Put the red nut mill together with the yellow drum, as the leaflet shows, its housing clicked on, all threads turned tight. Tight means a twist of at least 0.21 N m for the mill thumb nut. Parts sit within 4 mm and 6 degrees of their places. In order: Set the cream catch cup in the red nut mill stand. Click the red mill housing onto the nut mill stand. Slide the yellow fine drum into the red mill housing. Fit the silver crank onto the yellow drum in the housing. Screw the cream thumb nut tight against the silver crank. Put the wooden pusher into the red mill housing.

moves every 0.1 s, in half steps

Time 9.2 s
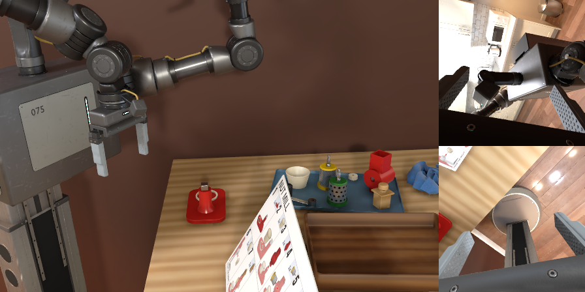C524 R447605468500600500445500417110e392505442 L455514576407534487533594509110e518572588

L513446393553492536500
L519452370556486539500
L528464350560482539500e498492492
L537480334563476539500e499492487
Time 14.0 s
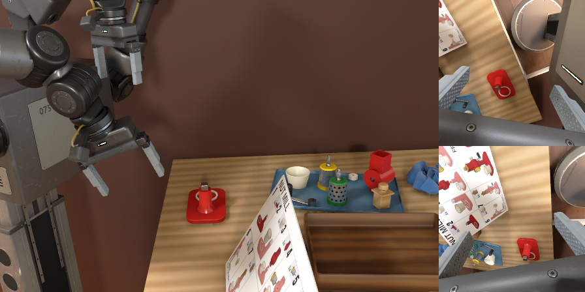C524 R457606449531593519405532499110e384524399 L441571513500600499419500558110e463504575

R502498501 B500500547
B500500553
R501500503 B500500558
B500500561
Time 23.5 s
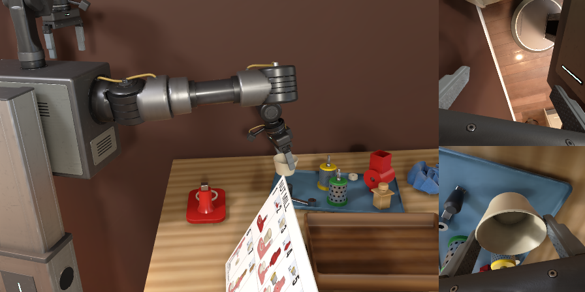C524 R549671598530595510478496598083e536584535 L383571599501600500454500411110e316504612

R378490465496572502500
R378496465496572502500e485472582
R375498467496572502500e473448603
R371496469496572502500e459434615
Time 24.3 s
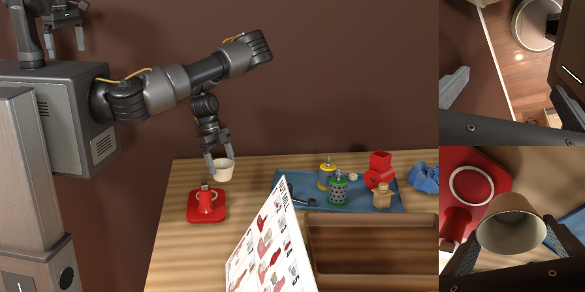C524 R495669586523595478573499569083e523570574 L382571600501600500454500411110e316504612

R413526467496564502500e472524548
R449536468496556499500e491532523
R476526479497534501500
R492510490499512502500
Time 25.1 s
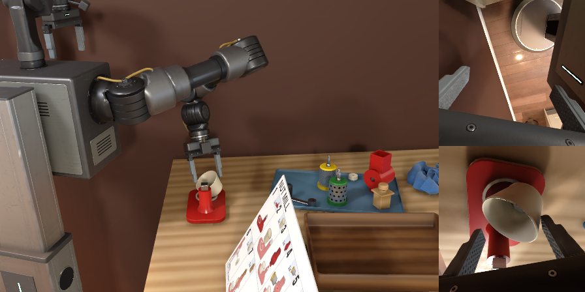C524 R485675581514594470591500541077e520575580 L383571600501600500454500411110e316504612

hold
R504500501500500500506
R508500503500500500513
R509500504
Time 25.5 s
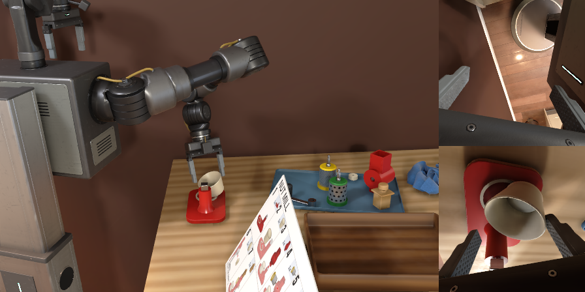C524 R486675582514594469591500541090e520575580 L383571600501600500454500411110e316504612

R511500505500500500509
R511500505
R511500505500500500507
R511500505
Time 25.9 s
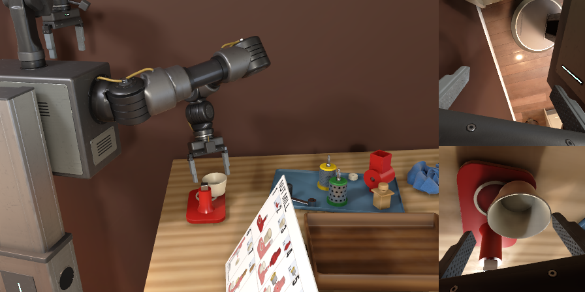C524 R489675583514594469591500541104e521575578 L383571600501600500454500411110e316504612

R511498505
hold
R502500501
hold
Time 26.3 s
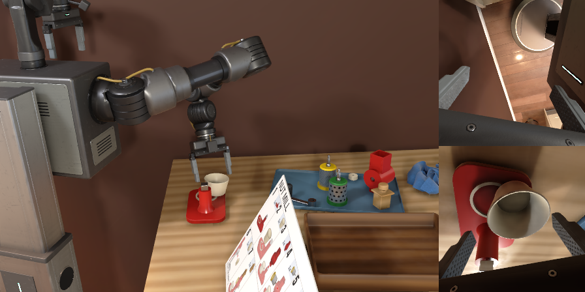C524 R490675584514594469591500541104e521574578 L383571600501600500454500411110e316504612

hold
hold
hold
R504504508494500508500
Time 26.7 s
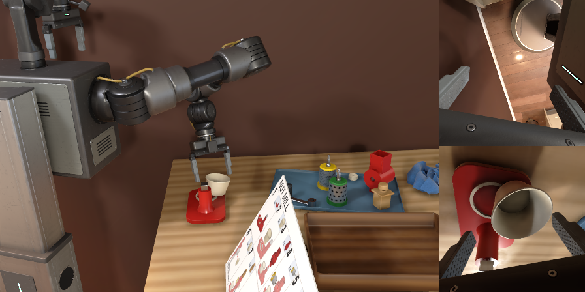C524 R490675584513594469591501541104e521575578 L383571600501600500454500411110e316504612

R511508515490500515500
R516514516487500515500
R515518510487500515500
R509522501
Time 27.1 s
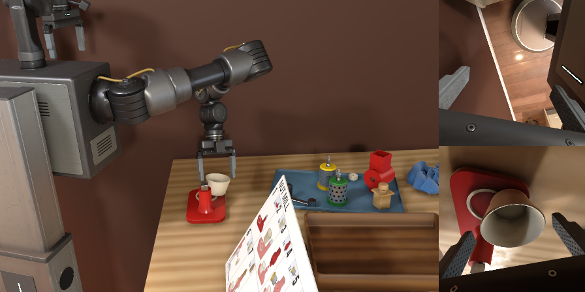C524 R493678587502592460590516540104e522577577 L383571600501600500454500411110e316504612

R503524492
R498514492500500500500
hold
hold
R499500502500500500474
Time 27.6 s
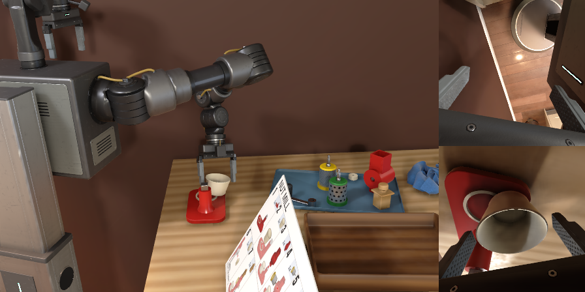C524 R493681585502592460590516540104e523580577 L383571600501600500454500411110e316504612

hold
R500500500
hold
hold
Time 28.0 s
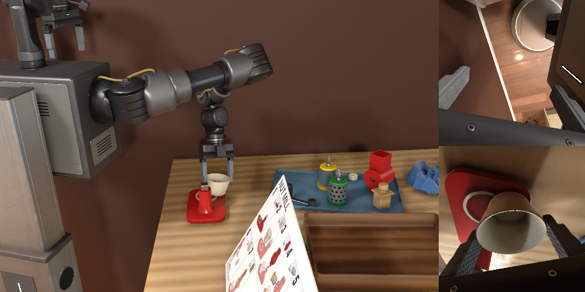C524 R493681585502592460590516540082e523580577 L383571600501600500454500411110e316504612

hold
R500500500500500500495
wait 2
R498484499501502498500
R495470497502510497500
R480472491504538491500
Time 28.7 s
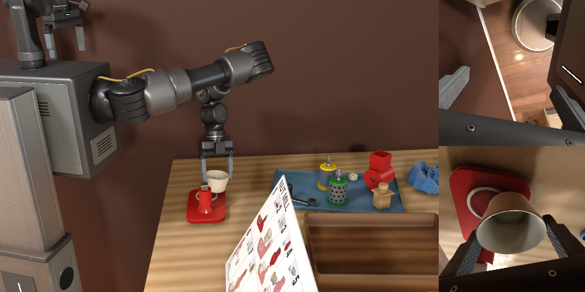C524 R492677585501592461593513534082e523578575 L383571600501600500454500411110e316504612

R465480483504566483500e509492480
R460488480505572482500e509496480
R466494482506566485500e511500476
R481498489504540491500e509502484
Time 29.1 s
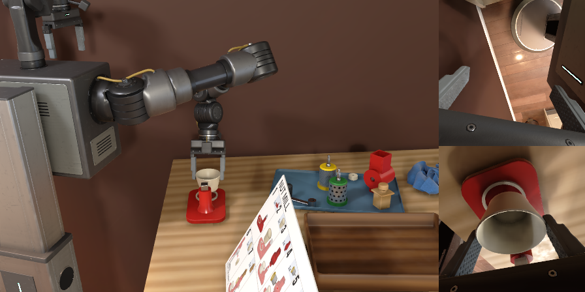C524 R485675581495594466599500486082e526577570 L383571600501600500454500411110e316504612

hold
hold
hold
R497510501497500501500
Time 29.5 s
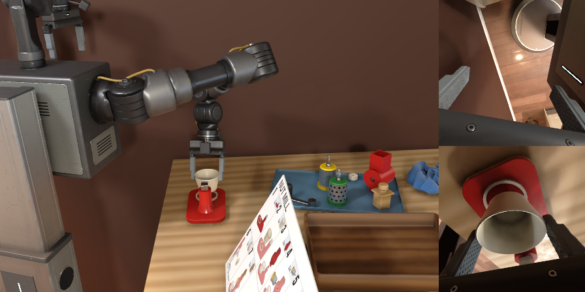C524 R484675581494594466599500483082e526577570 L383571600501600500454500411110e316504612

R493522500
R493526500500502500500
R496526499
R498524499
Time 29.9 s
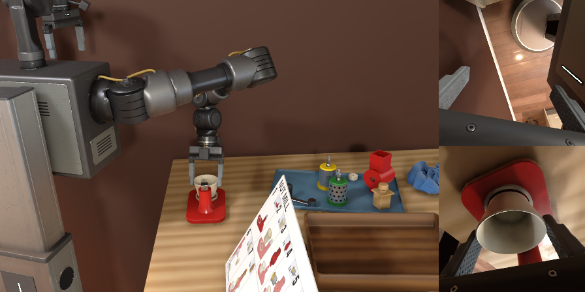C524 R483681581494594466598500482082e525581572 L383571600501600500454500411110e316504612

R500518500
R500508500
hold
R500504500
hold
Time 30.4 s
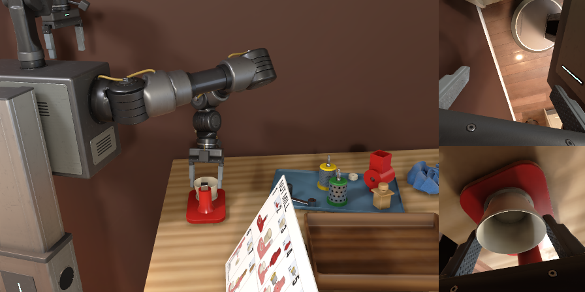C524 R483682581494594466598500482082e525582573 L383571600501600500454500411110e316504612

R500504500500500500522
hold
hold
hold
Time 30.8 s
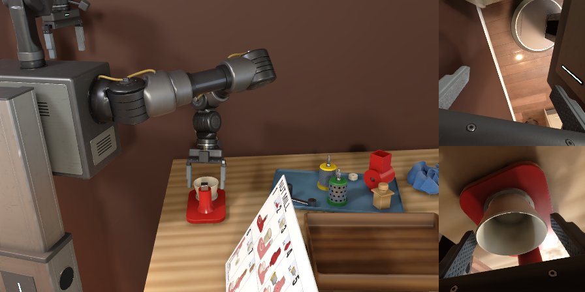C524 R483683581494594466598500482100e525583573 L383571600501600500454500411110e316504612

hold
hold
hold
hold
hold
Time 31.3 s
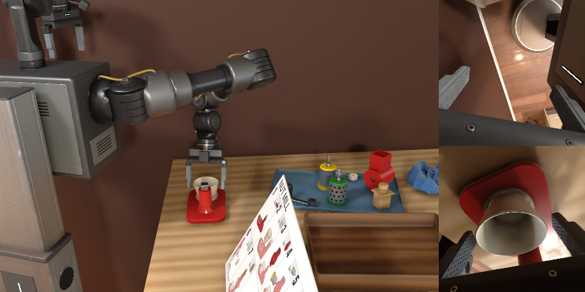C524 R483683581494594466598500482104e525583573 L383571600501600500454500411110e316504612

R501482506
R505462513500500500469
R530454520507502497500
R559456524513504495500
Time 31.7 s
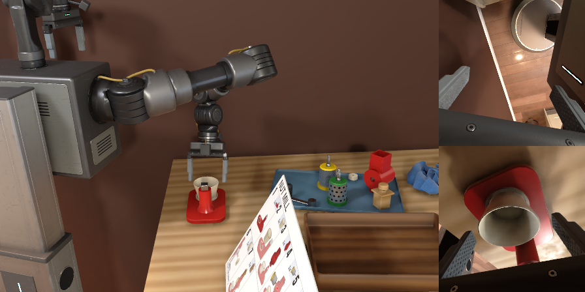C524 R486676584495594468598499482100e526578570 L383571600501600500454500411110e316504612

R593468520522506493500
R618480516528506490500e538486392
R629486514531508490500e533496385
R629484514530510489500
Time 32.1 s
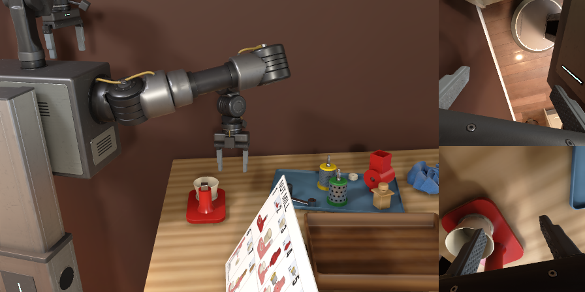C524 R509671588499599487597498477073e533575548 L383571600501600500454500411110e316504612

R630480509529512486500
R630478505529512483500
R629476496526514484500
R629472489524518483500
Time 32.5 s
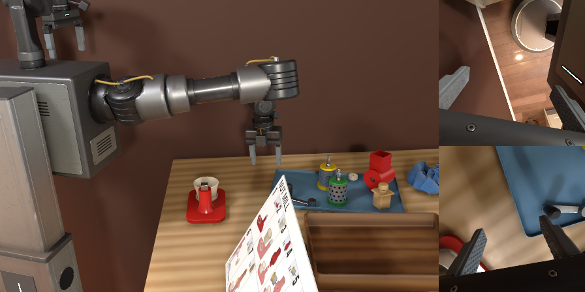C524 R537666588508599507594494467073e536580526 L383571600501600500454500411110e316504612

R629468485524522480500
R627468481521522480500
R630468480521524480500
R629470482521524483500
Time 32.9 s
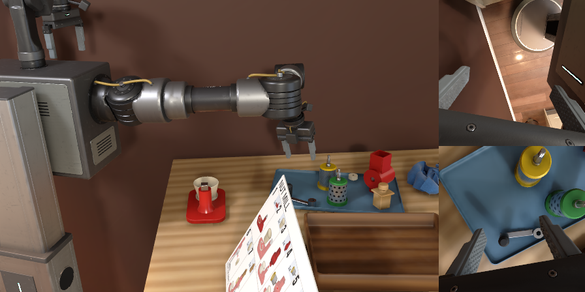C524 R562660585521596519587490453073e535585513 L383571599501600500454500411110e316504612

R629476485520524485500
R630482487521524488500
R631486493521524490500
R632490496521524490500
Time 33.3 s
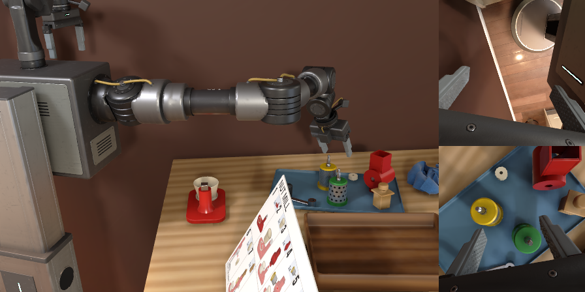C524 R593655581535589529575492434073e535587511 L383571599501600500454500411110e316504612

R626494500520524492500
R616496500519522494500
R588496502513516495500
R555498501508510496500
